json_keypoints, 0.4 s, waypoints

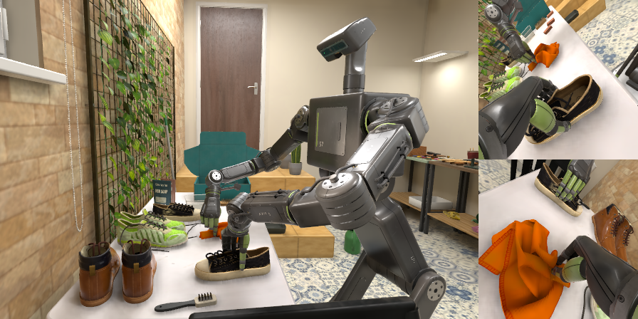R 403 -297 19, 0 0 -100, 30 95 0, 0, tips 14 38 125, 16 52 126, 6 44 64, -10 41 58, -21 41 52. L 387 -8 42, 0 0 -100, 13 99 0, 60, tips 15 -8 124, 20 -83 125, 4 -84 125, -13 -85 122, -28 -88 110. Base. Camera 643 811 467, -29 -95 -13, -96 29 2
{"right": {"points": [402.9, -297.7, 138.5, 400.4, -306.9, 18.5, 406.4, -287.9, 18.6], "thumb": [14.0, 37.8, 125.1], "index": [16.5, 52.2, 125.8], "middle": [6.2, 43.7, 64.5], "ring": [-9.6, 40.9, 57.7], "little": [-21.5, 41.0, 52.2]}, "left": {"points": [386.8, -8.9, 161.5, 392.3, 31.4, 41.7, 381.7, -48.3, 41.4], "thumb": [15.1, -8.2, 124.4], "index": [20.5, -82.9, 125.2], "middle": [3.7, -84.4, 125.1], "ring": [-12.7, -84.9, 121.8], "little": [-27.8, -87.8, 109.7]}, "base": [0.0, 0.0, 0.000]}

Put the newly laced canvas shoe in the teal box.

{"right": {"points": [404.7, -293.5, 142.1, 402.1, -303.0, 22.1, 408.3, -283.5, 22.2], "thumb": [18.2, 69.0, 110.5], "index": [22.5, 20.8, 109.1], "middle": [6.1, 44.7, 63.0], "ring": [-10.4, 43.0, 55.6], "little": [-21.4, 41.9, 50.5]}, "left": {"points": [386.8, -8.4, 172.4, 390.9, 24.3, 52.5, 383.1, -40.9, 52.4], "thumb": [14.7, -38.2, 119.4], "index": [20.1, -65.8, 123.0], "middle": [4.1, -74.6, 123.3], "ring": [-12.4, -80.2, 121.7], "little": [-27.8, -88.8, 109.7]}, "base": [0.0, 0.2, 0.000]}
